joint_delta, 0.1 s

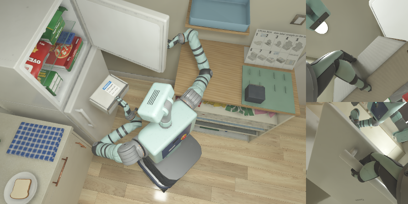R joints 21 64 32 101 156 -88 -97, 447 -366 1272, 90 43 -9, -43 90 1, 0, tips 13 36 102, 18 44 106, 4 35 100. L joints 46 33 -79 130 41 119 -154, 370 79 1150, 95 19 24, 23 9 -97, 67, tips 12 6 105, 17 -73 108, 3 -74 107. Torso joints 278. Base. Camera -192 284 2250, 33 -29 -90, -68 -73 -1

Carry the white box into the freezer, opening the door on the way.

R491500510505502498501500t499498500i500500499m499504500 L502501500497496499503485t501466501i499513500m501509499 B500500500
